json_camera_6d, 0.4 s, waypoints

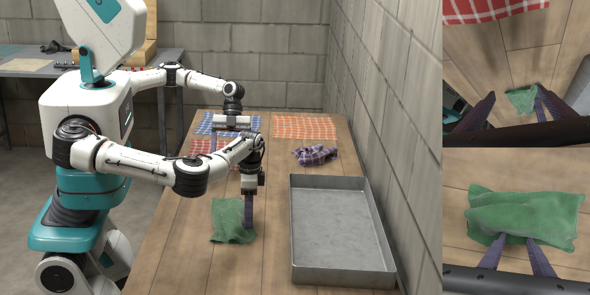R 84 219 1616, 1 92 40, 6 -40 91, 50. L 28 57 1793, -6 98 -18, 100 4 -9, 99. Base. Camera 876, 0 -91 -41
{"right": {"position": [0.084, 0.219, 1.616], "rotation": [-0.998, -0.019, 0.058, 0.061, -0.403, 0.913], "gripper": 0.050}, "left": {"position": [0.028, 0.057, 1.793], "rotation": [0.079, 0.187, 0.979, 0.995, 0.044, -0.089], "gripper": 0.099}, "base": [0.000, 0.000, 0.000]}

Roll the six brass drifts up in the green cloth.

{"right": {"position": [0.094, 0.222, 1.616], "rotation": [-0.998, -0.022, 0.058, 0.062, -0.407, 0.911], "gripper": 0.050}, "left": {"position": [0.028, 0.057, 1.793], "rotation": [0.079, 0.187, 0.979, 0.995, 0.044, -0.089], "gripper": 0.099}, "base": [0.000, 0.000, 0.000]}
